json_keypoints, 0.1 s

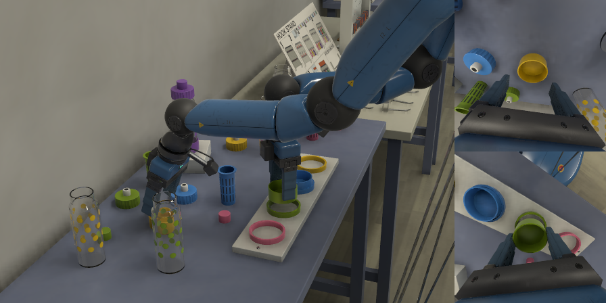R 421 71 74, 0 0 -100, -65 76 0, 63. L 664 196 63, 34 -1 -94, 3 100 0, 82. Base. Camera 2 1284 793, 37 -82 -44, -92 -39 -4
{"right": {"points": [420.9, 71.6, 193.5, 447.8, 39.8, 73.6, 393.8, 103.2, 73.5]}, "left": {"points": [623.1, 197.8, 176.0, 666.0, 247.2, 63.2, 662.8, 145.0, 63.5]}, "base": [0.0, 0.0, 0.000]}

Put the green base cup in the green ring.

{"right": {"points": [420.0, 71.2, 190.0, 443.9, 43.2, 70.1, 396.3, 99.0, 70.0]}, "left": {"points": [622.3, 197.5, 171.6, 665.3, 247.0, 58.8, 662.1, 144.8, 59.1]}}
